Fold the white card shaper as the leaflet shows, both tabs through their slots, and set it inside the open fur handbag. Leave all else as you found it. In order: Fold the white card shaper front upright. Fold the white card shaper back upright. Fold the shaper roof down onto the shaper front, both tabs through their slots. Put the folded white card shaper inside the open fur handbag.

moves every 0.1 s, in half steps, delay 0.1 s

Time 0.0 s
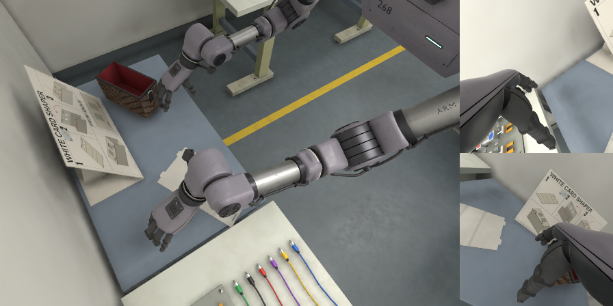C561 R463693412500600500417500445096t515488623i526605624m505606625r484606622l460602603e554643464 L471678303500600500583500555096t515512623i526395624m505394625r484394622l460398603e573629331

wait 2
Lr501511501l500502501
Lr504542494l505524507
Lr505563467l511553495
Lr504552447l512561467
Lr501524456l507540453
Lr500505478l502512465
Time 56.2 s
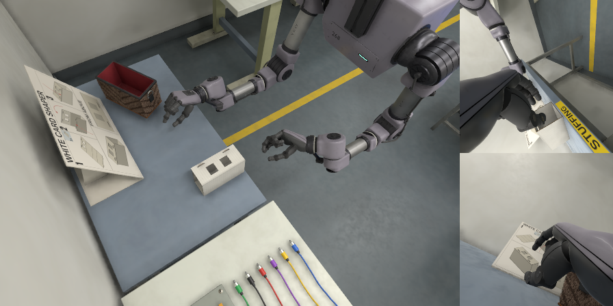C561 R453710401439552440452416477030t515516624i523577626m505544574r489540566l473538560e560717478 L542722376415530457541486410026t515474624i522432625m505433625r489460566l473462560e660719409

R481494512502520492500
R487490511501516494500e506496477
R490496506504512493500e510494468
R492500500504510491500
R489496503507514487500
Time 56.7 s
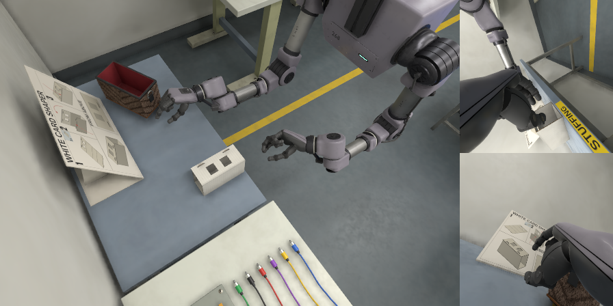C561 R448709404435558451442420483030t515516624i523577626m505544574r489540566l473538560e561716471 L542722376415530457541486410026t515474624i522432625m505433625r489460566l473462560e660719409

R482492512509522480500
R482488514513524474500
R489486512514522470500
R495484511515518467500
R499486510515514465500
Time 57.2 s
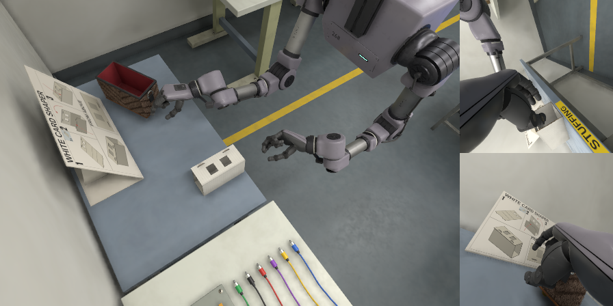C561 R445707407442575468425436488030t515516624i523577626m505544574r489540566l473538560e560713463 L542722376415530457541486410026t515474624i522432625m505433625r489460566l473462560e660719409

R503484511517512465500
R507484512516510463500
R511484513516508463500
R511486513516508463500
R511488513516508463500
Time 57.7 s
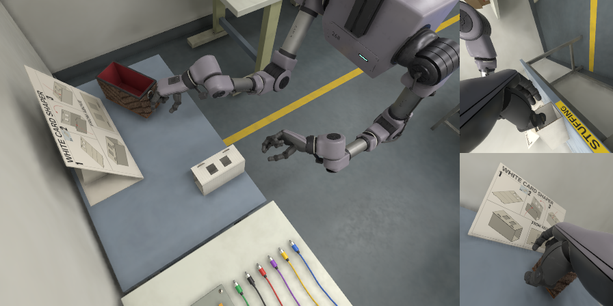C561 R448704411466593484407464488030t515516624i523577626m505544574r489540566l473538560e552706454 L542722376415530457541486410026t515474624i522432625m505433625r489460566l473462560e660719409

R511488515516510463500
R510486519516510463500
R507486520515512465500
R504488517511510472500
R502494509506506485500
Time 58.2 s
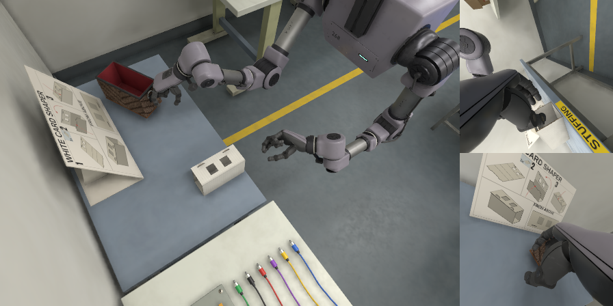C561 R451701416497600498400496494030t515516624i523577626m505544574r489540566l473538560e540697449 L542722376415530457541486410026t515474624i522432625m505433625r489460566l473462560e660719409

hold
hold
hold
B499501504
B495506516
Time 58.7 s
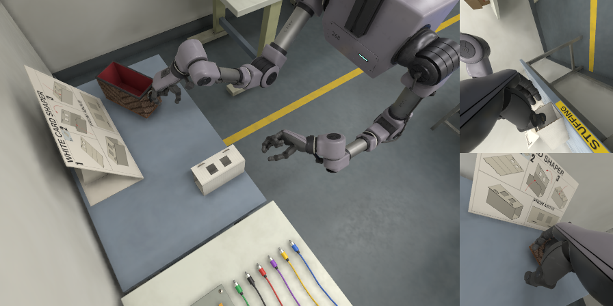C561 R451701417500600500400500496030t515516624i523577626m505544574r489540566l473538560e537695448 L542722376415530457541486410026t515474624i522432625m505433625r489460566l473462560e660719409

B489512534
B483517550
B478521563
B476522568
B476523570
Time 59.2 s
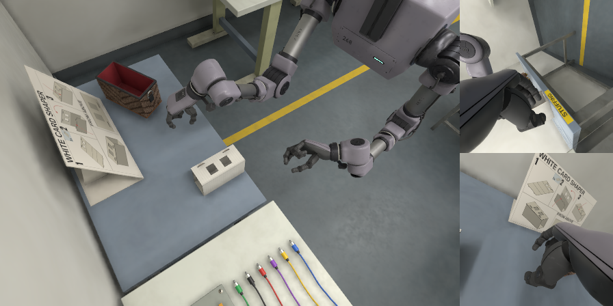C561 R470701389500600500402500480030t515516624i523577626m505544574r489540566l473538560e548694436 L566722363422530445554486417026t515474624i522432625m505433625r489460566l473462560e674719413

B479521563
B482518554
R497500501500500500500 B487512538
B493506520
hold
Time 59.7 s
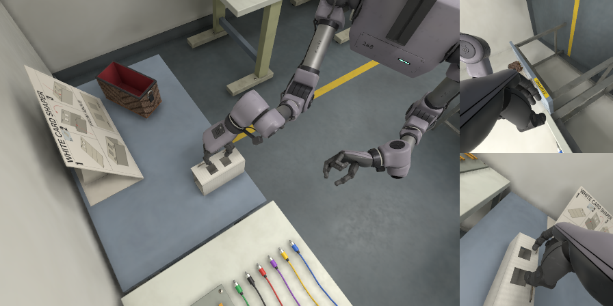C561 R499701360500600500408501462030t515516624i523577626m505544574r489540566l473538560e567694420 L598722353435530431569486429026t515474624i522432625m505433625r489460566l473462560e696719423

hold
hold
R503500499
hold
hold
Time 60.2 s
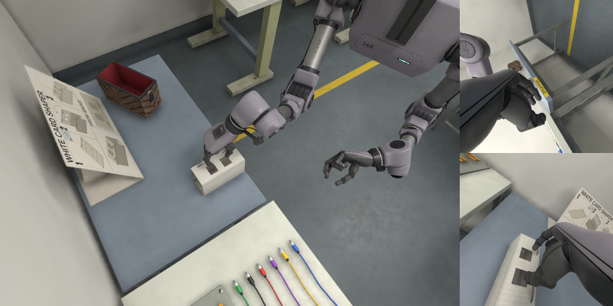C561 R498701360500600500408500462030t515516624i523577626m505544574r489540566l473538560e568694419 L597722353435530431569486429026t515474624i522432625m505433625r489460566l473462560e696719424

hold
R501506498t500502500i500498500
R501512498t500505500i499495500
R501516498
R501516498t500504500i500495500
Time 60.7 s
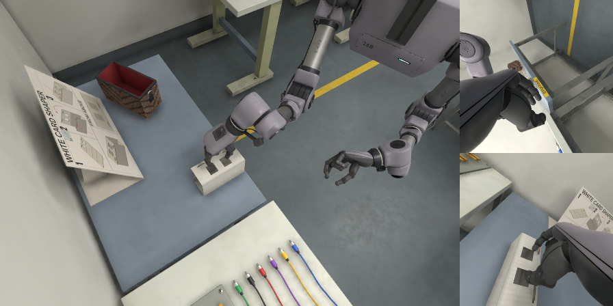C561 R498702360500600500408500462026t515518624i523574626m505544574r489540566l473538560e568695419 L597722353435530431569486429026t515474624i522432625m505433625r489460566l473462560e696719424

R501518498t500503500i500496500
R501522498t500503500
R501528498t500503500i500498500
R501536498i500497499
R500540500t501510498i499489497m500500498r500500498l500500498
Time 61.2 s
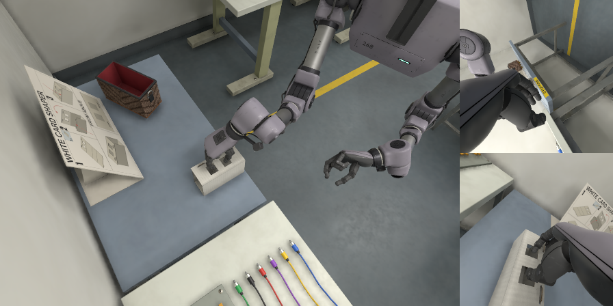C561 R498708359500600500408500462019t515523624i522569626m505544574r489540566l473538560e569697421 L597722353435530431569486429026t515474624i522432625m505433625r489460566l473462560e696719424

R500536500t500501500i500500501m500500501r500500499l500499500
R500522500t500505499i499496499m500500499l500500499
Rt499496501i500506501m500500501r500500501l500500501
hold
hold
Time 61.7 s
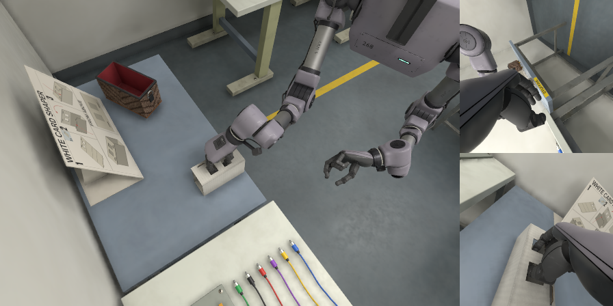C561 R498714359500600500408500462013t515527624i522565625m505544574r489540566l473538559e571699423 L597722353435530431569486429026t515474624i522432625m505433625r489460566l473462560e696719424

Ri500502501
hold
R499498502
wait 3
Rt500503501i499496500
Rt500507501i499494500
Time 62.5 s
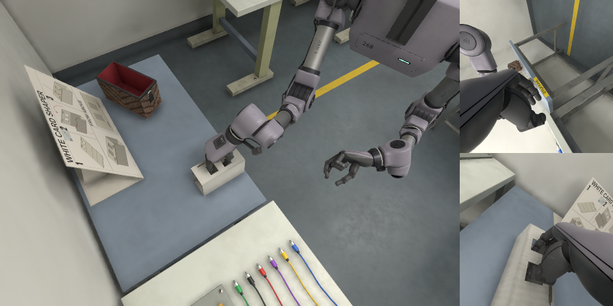C561 R498714359500600500408500462017t515524624i522569626m505544574r489540566l473538559e571699423 L597722353435530431569486429026t515474624i522432625m505433625r489460566l473462560e696719424

Rt500510500i499494500
Rt500506500i499494500
Rt501502499i500497499
Rt501503499i500496499m500500499r500500499l500500499
Rt500501500i500498500m500500501r500500501l500500501
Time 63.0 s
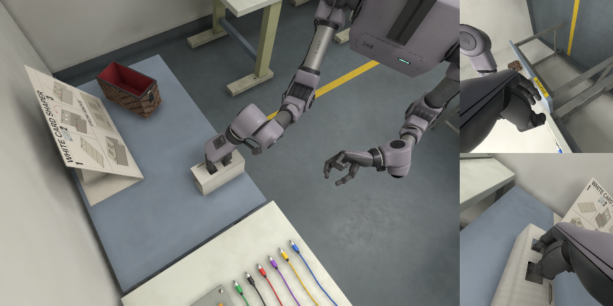C561 R498714359500600500408500462005t515533625i522561626m505544574r489540566l473538559e571699423 L597722353435530431569486429026t515474624i522432625m505433625r489460566l473462560e696719424

Rt500502500i500498500m500500499r500500499l500500499
Rm500500498r500500499
Rt500503499i500497499m500500497r500500497l500500498
Rl500500498
Rm500500498
Rr500501499
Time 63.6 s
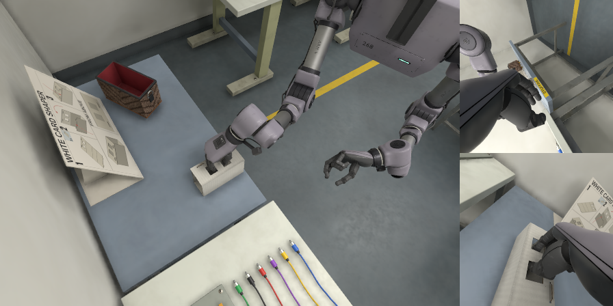C561 R498714359500600500408500462000t515535624i521558625m505544572r489540564l473538558e571699423 L597722353435530431569486429026t515474624i522432625m505433625r489460566l473462560e696719424

hold
hold
R494478505500504500500
R485454514500508500500
R469432527500516500500
R458422539500524500500
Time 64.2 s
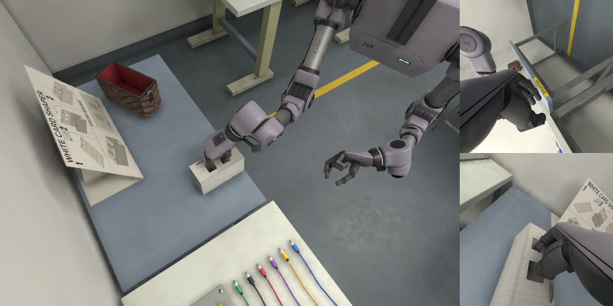C561 R497710361500600500407500464000t515535624i521558625m505544570r489541563l473538557e569698422 L598722353435530431569486429026t515474624i522432625m505433625r489460566l473462560e696719424

R453416548500530500500
R453418548500530500500
R452418549502530501500
R452422549502530501500
R447430553500530500500
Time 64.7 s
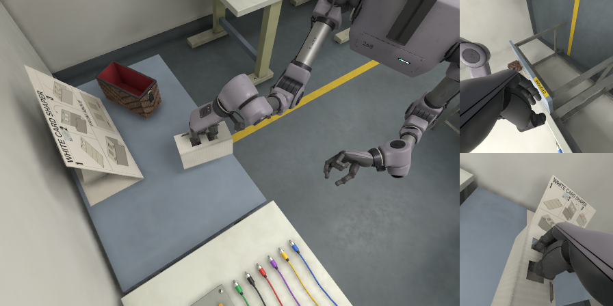C561 R485689372500600499401500488000t515535624i521558625m505544570r489541563l473538557e556689420 L597722353435530431569486429026t515474624i522432625m505433625r489460566l473462560e696719424

R442440560501530498500
R434452569501530498500
R429466572500528500500
R428482574502526501500
R429492575502526501500
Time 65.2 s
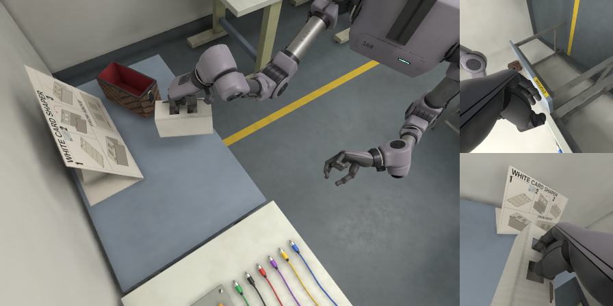C561 R469675388501600499401501515000t515535624i521558625m505544570r489541563l473538557e540679424 L597722353435530431569486429026t515474624i522432625m505433625r489460566l473462560e696719424

R426498576500526500500
R426500576500526500500
R426500576502524501500
R426498576501524503500
R426500576499524502500
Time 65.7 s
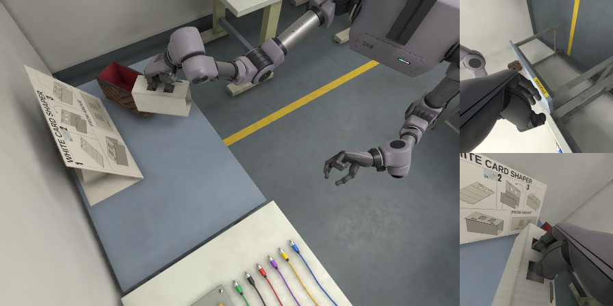C561 R450674408501600500407501537000t515535624i521558625m505544570r489541563l473538557e527673435 L597722353435530431569487429026t515474624i522432625m505433625r489460566l473462560e697719424

R431500572499524502500
R458500544500516500500
R484500516
hold
hold
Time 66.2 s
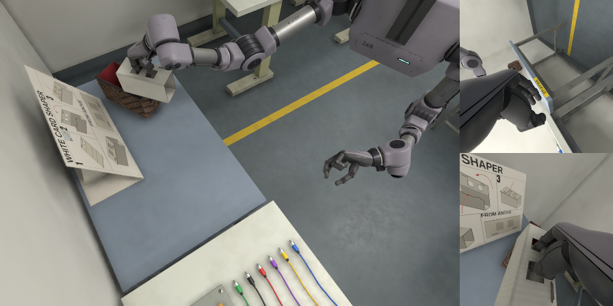C561 R437674422501600499414501552000t515535624i521558625m505544570r489541563l473538557e520666441 L597722353435530431569486429026t515474624i522432625m505433625r489460566l473462560e696719424

B501500499
B509497492
B523492480
B539487467
B549483459
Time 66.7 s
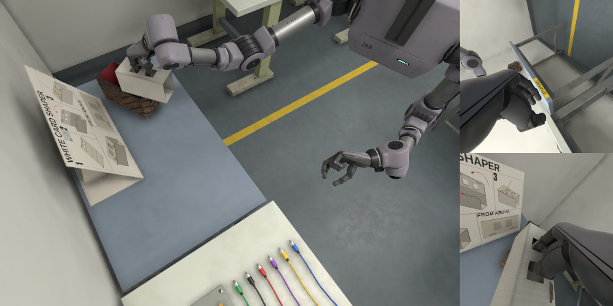C561 R435675425501600500415501553000t515535624i521558625m505544570r489541563l473538557e517667442 L593722353433531432567486427026t515474624i522432625m505433625r489460566l473462560e693719421

B550483457
B545484461
B533489471
B516495486
hold
